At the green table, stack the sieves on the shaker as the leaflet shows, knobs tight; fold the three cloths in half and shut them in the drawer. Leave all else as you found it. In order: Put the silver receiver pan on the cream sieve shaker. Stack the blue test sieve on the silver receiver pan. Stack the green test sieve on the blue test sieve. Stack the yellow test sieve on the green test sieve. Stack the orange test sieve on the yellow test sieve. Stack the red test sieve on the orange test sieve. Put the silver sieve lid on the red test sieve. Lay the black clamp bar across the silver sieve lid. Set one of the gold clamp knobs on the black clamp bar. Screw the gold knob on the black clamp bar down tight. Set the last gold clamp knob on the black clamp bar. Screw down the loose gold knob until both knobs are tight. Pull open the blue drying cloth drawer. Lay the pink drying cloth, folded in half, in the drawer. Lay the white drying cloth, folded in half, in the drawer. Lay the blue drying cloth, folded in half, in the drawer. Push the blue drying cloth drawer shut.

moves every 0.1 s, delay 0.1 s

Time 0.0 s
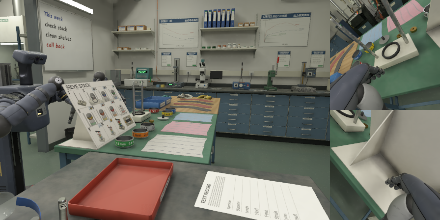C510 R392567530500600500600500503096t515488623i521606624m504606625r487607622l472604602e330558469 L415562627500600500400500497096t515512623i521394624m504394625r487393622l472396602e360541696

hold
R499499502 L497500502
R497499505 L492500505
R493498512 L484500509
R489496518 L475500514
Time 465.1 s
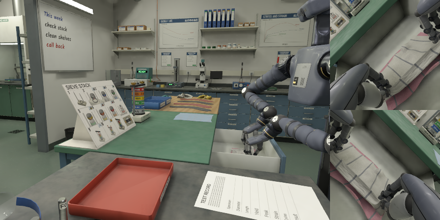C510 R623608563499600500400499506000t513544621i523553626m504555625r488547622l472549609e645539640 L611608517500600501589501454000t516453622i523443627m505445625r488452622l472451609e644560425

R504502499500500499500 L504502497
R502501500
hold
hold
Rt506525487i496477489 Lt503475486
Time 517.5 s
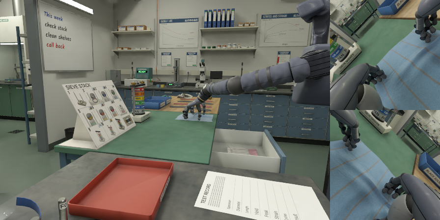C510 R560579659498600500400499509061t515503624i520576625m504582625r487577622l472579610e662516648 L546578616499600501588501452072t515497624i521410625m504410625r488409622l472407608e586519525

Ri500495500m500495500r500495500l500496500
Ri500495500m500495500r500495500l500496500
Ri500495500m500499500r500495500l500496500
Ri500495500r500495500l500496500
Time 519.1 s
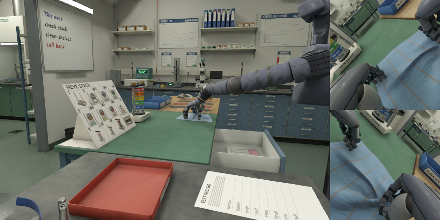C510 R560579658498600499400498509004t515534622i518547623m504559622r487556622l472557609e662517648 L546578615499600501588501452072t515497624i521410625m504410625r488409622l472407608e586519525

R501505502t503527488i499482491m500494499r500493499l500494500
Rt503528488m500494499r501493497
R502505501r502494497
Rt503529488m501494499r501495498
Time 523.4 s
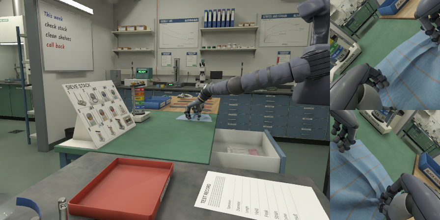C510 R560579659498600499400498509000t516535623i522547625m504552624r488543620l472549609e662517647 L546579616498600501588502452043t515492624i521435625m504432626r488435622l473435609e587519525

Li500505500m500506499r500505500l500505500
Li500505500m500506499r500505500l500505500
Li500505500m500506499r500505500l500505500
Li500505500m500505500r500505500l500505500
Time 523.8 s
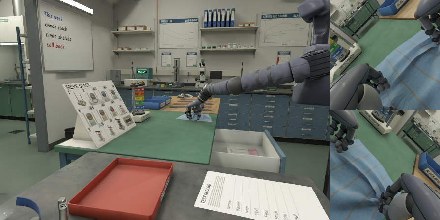C510 R560579659498600500400498509000t516535623i522547625m504552624r488543620l472549609e662517648 L546579616498600501588502452037t515491624i521440626m504438625r488441622l472441609e587519525

Li500506499m500504500r500505500l500505500
Li500507499m500504500r500505500l500505500
L500504500i500503499m500505500r500505500l500506500
Lm500505500r500505500
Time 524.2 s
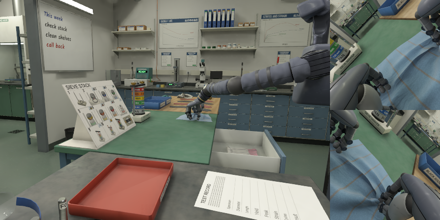C510 R560579659498600499400498509000t516535623i522547625m504552624r488543620l472549609e662517648 L546579616498600501588503452032t515491624i521443626m504443625r488448622l472448609e587519525

Lm500505500r500505500
L501503500m500505500
Lm500505500
L500503500m500505500
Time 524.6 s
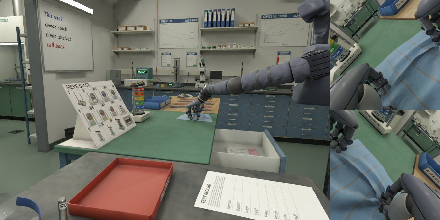C510 R560579659498600499400498509000t516535623i521547625m504552624r488543620l472549609e662517648 L546579616498600501588502452029t515490624i521443626m504449626r488453622l472451609e587519525

Lt501480499i500506498m500503498r500499500l501499500
Lt502466494i499513495m501506496l501500500
Lt504457487i498519492m501509494r499500500
Lt504466488i499516493m501509496r500501500
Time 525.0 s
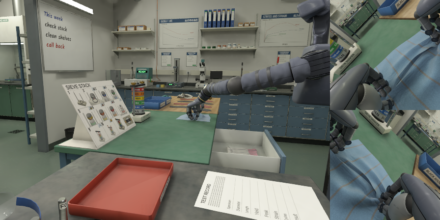C510 R560579659498600500400498509000t516535623i522547625m504552624r488543620l472549609e662517648 L546579616498600501588502452000t515468622i521453622m504454623r488452622l473451609e587519525

Li498514494m501508497
L499502501t503474489i497515494
Lt504472489i499518493
Lt504471488i498518492
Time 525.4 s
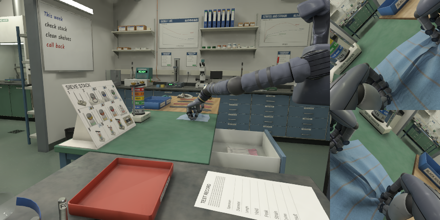C510 R560579659498600499400498509000t516535623i522547625m504552624r488543620l472549609e662517648 L546579616498600501588502452000t515467622i520453624m503456623r488453622l473451609e587519525

Lt504470488i498519491
Lt504469487
hold
Lt504469486
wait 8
R502504501 L499502500
R502503501 L499501500
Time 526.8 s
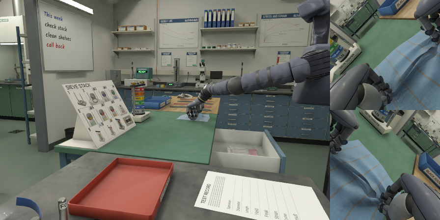C510 R560579659498600500400498509000t516535623i522547625m504552624r488543620l472549609e662517647 L546579616498600501588502452000t515466623i521453625m503455624r488453622l473451609e587519525

R501500501 L499498500
R501497501 L499495499
R501492501 L499491500
R500488500 L500488500
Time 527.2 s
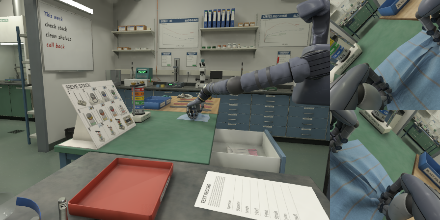C510 R561578659499600499400499509000t516535623i522547625m504552623r488543619l472549609e663516648 L546577616498600501588502452000t515466623i521453625m503455624r488453622l473451609e586518525

R500485500 L501485500
R500485500 L500484499
R500485499 L500484499
R500484499 L501485499
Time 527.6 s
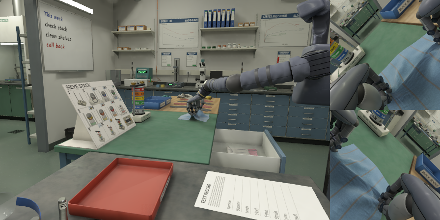C510 R561572659499600500400499509000t516536623i522547625m504551623r488543619l472549609e664514649 L546571616498600501588502452000t515466623i521453625m503455624r488453622l473451609e585516524

R500484500 L502485499
R501485500500499499500 L502484499500500499500
R501484500 L502484499500499499500
R501484500 L503485498
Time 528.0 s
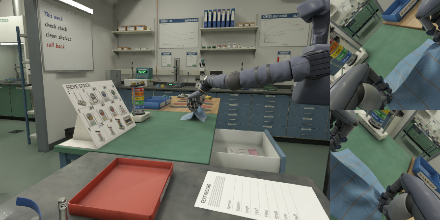C510 R561565659500600500400500508000t516536623i522547625m504551623r488543619l472549609e664511650 L546564615499600501588502452000t515466623i521453625m503455624r488453622l473451609e583513523

R501485500500499500500 L503485498
R501485500500499499500 L503485497500499499500e496490498
R501484500500499499500 L503485497
R502485498 L504486496499499499500
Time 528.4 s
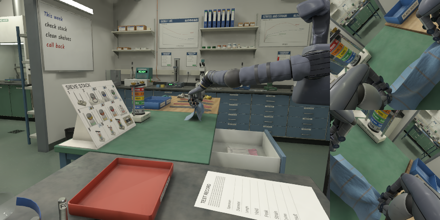C510 R561558659500600500400500507000t516536623i522547625m504551623r488543619l472549609e664508651 L548557614499600501589501454000t515466623i521453625m503455624r488453622l473451609e582510522

R504487497500499500500 L505487496
R505487496 L506487495
R506488495e506491505 L506488493
R507489493500500499500 L507489492
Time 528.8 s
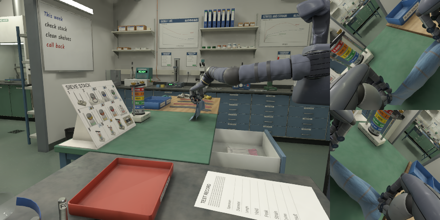C510 R563552658500600500400500506000t516536623i522547625m504551623r488543619l472549609e666505652 L550551612500600500589500454000t515466623i521453625m503455624r488453622l473451609e580507520

R508489492 L508489492
R508490491 L508489492
R508490491 L509490491
R508490492 L508490491
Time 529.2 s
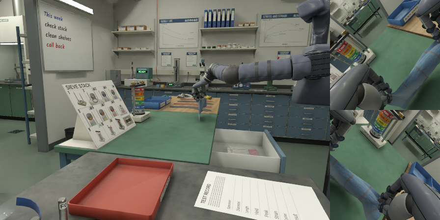C510 R566547654501600500400501506000t516536623i522547625m504551623r488543619l472549609e669502654 L554546609500600500589500454000t515466623i521453625m503455624r488453622l473451609e578506516

R507490492 L507491492
R507492493 L506492493
R506494495 L506493495
R504495496 L505495496
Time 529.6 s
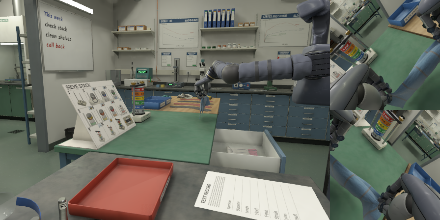C510 R569543651501600500400501506000t516536623i522547625m504551623r488543619l472549609e672500656 L556543605500600500589500454000t515466623i521452625m503455624r488453622l473451609e576505513

R502496497 L503497497e498494497
R501498498 L501498498e499496499
R501499499 Le500500500
hold
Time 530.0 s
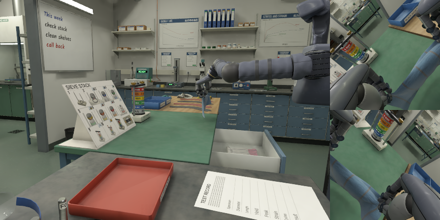C510 R570542650501600500400501506000t516536623i522547625m504551623r488543619l472549609e673500656 L558541604500600500589500454000t515466623i521452625m503455624r488453622l473451609e575503512

hold
hold
hold
hold
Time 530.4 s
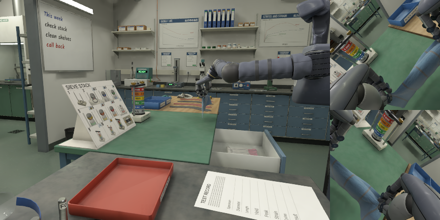C510 R570542650501600500400501506000t516536623i522547625m504551623r488543619l472549609e673500656 L558541604500600500589500454000t515466623i521452625m503455624r488453622l473451609e575503512

hold
hold
hold
hold
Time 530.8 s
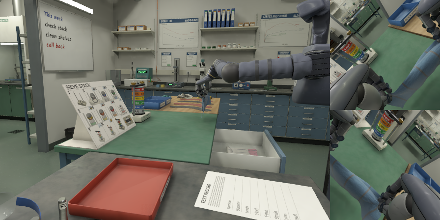C510 R570542650501600500400501506000t516536623i522547625m504551623r488543619l472549609e673500656 L558541604500600500589500454000t515466623i521452625m503455624r488453622l473451609e575503512

hold
hold
hold
hold
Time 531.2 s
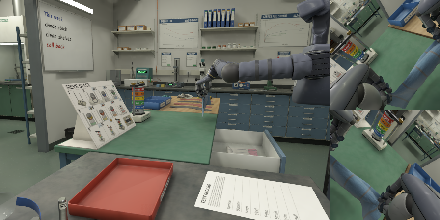C510 R570542650501600500400501506000t516536623i522547625m504551623r488543619l472549609e673500656 L558541604500600500589500454000t515466623i521452625m503455624r488453622l473451609e575503512

hold
hold
hold
B497500505
B488500519
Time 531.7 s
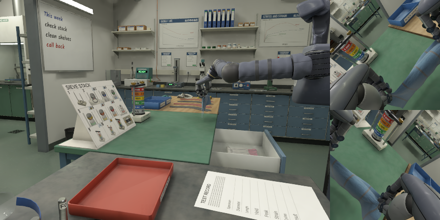C510 R570542650501600500400501506000t516536623i522547625m504551623r488543619l472549609e673500656 L558541604500600500589500454000t515466623i521452625m503455624r488453622l473451609e575503512

R500499498 B476499538
L502497495 B467498552
B464498555
R501497497501500501500 B467499549
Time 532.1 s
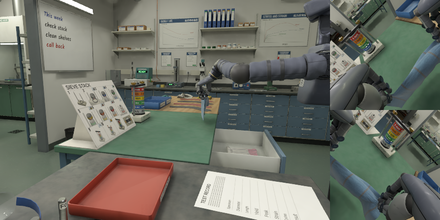C510 R566543633501600499400501495000t516536623i522547625m504551623r488543619l472549609e668500650 L558542586500600499593499464000t515466623i521452625m503455624r488453622l473451609e585503496

B475499537
R499503505 B487500519
R498503504 L497502504
R498502504 L498502503
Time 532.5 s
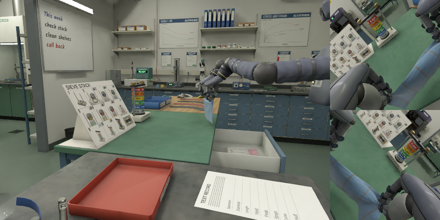C510 R565541612500600501401500484000t516536623i522547625m504551623r488543619l472549609e663500641 L563541564500600500597500475000t515466623i521452625m503455624r488453622l473451609e599503479

hold
hold
R502498498
hold
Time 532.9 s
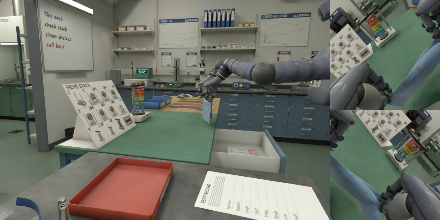C510 R564542614501600500401501484000t516536622i522547625m504551623r488543619l472549609e664500642 L562541566500600500597500474000t515466623i521452625m503455624r488453622l473451609e599503480

hold
hold
hold
hold
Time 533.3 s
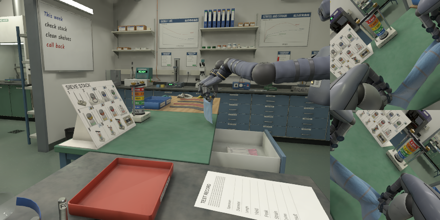C510 R565542613501600500401501484000t516536623i522547625m504551623r488543619l472549609e664500642 L562541566500600500597500474000t515466623i521452625m503455624r488453622l473451609e599503480

hold
hold
hold
hold
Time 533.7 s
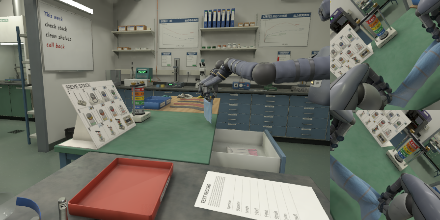C510 R565542613501600500401501484000t516536623i522547625m504551623r488543619l472549609e664500642 L562541566500600500597500474000t515466623i521452625m503455624r488453622l473451609e599503480

hold
hold
hold
hold
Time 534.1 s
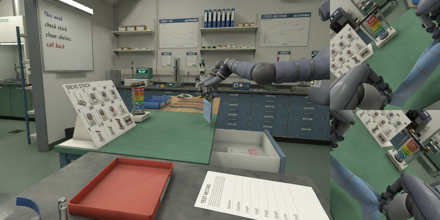C510 R565542613501600500401501484000t516536623i522547625m504551623r488543619l472549609e664500642 L562541566500600500597500474000t515466623i521452625m503455624r488453622l473451609e599503480

hold
hold
hold
hold
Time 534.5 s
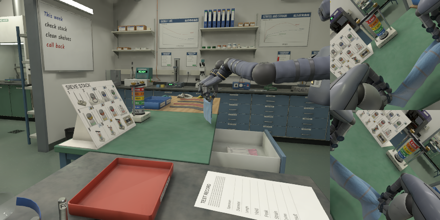C510 R565542613501600500401501484000t516536623i522547625m504551623r488543619l472549609e664500642 L562541566500600500597500474000t515466623i521452625m503455624r488453622l473451609e599503480

hold
hold
hold
hold
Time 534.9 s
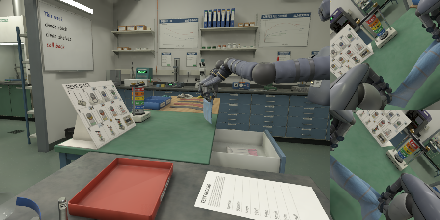C510 R565542613501600500401501484000t516536623i522547625m504551623r488543619l472549609e664500642 L562541566500600500597500474000t515466623i521452625m503455624r488453622l473451609e599503480

hold
hold
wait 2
R501500499 L501500499
R502499497 L502500497
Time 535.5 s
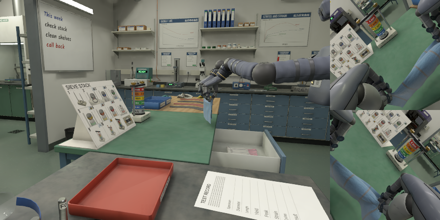C510 R565542613501600500401501484000t516536623i522547625m504551623r488543619l472549609e664500642 L562541566500600500597500474000t515466623i521452625m503455624r488453622l473451609e599503480

R504499495500501500500 L503500495500501500500
R506499493 L504499493500502500500
R508500491500502500500 L506499490500502500500
R510500489500502500500 L507500487500502500500
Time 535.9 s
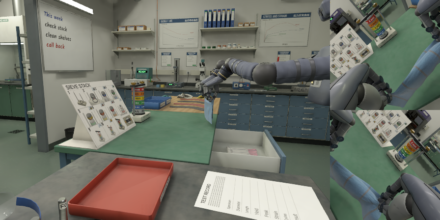C510 R566541611500600500401500485000t516536623i522547625m504551623r488543619l472549609e665500642 L563541564500600500596500473000t515466623i521452625m503455624r488453622l473451609e599504477

R512499486500503500500 L509500485500503500500
R514499484500503500500 L510499482500504500500
R516499482500503500500 L511499480500504499500
R517500480500504500500t503529487 L512500479500504499500
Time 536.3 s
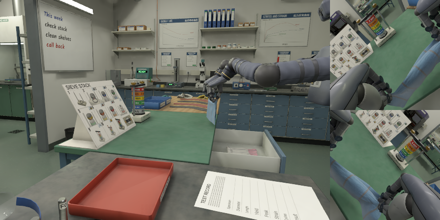C510 R571541605500600500401500489000t516536622i522547625m504551623r488543619l472549609e667500644 L567541557500600500595500469000t515466623i521452625m503455624r488453622l473451609e598505469

R517500480500504500500 L513500479500504500500
R517499480500503500500 L513499479500504500500
R517499480500504499500t503529486 L512499478499504500500
R517499480500504499500e501496500 L512500478499504500500e502497475
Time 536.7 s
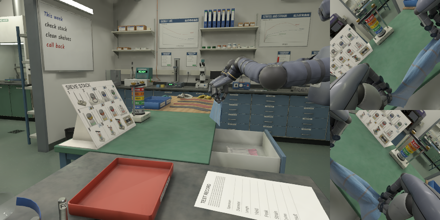C510 R579541596500600500400500495000t516537623i522548625m504551623r488543619l472549609e669500645 L572541548500600501593500463000t515466623i521452625m503455624r488453622l473451609e598506458

R517499480500503500500 L512500479500505499500
R517499481500504500500 L513500479500505499500
R518500481500504500500 L514502480500504500500
R517500481500503500500 L515503482
